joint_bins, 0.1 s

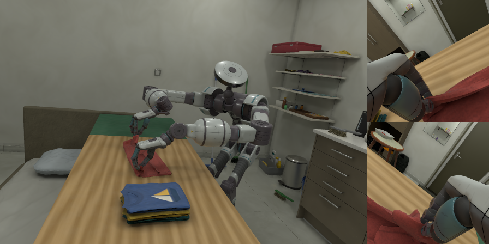R joints 128 44 -91 110 39 -91 91, 844 -186 109, 23 -11 -97, 87 -42 26, 0, tips 20 47 154, 31 63 155, 5 61 154. L joints 121 32 -86 71 70 -38 20, 1032 91 49, 24 -12 -96, -86 43 -26, 0, tips 20 -51 151, 25 -71 154, 5 -65 153. Torso joints 275. Base. Camera 1770 971 551, -74 -64 -22, -67 74 11

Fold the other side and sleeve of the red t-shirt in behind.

127 128 127 132 125 126 131 0 128 128 128 128 128 128 128 128 128 128 130 128 130 126 129 130 0 128 128 128 128 128 128 128 128 128 128 128 128 128
